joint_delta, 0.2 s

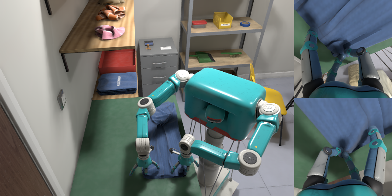R joints 75 26 -61 58 75 -88 -13, 584 -133 34, 3 4 -100, 55 83 4, 0, tips 0 -9 122, 76 0 121, 0 3 121, -83 0 118. L joints 77 24 -72 92 -103 90 -41, 426 27 32, 2 2 -100, -54 -84 -3, 0, tips 0 12 120, 77 0 121, 0 0 118, -79 0 120. Torso joints 431. Base. Camera 1091 402 1112, -57 -55 -61, -67 74 -4

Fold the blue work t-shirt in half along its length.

R508517514525505491508500t500522484i499500500m500471474r505500503 L525503506511509524514500t500482488i498500501m500522480r503500501 B500500500
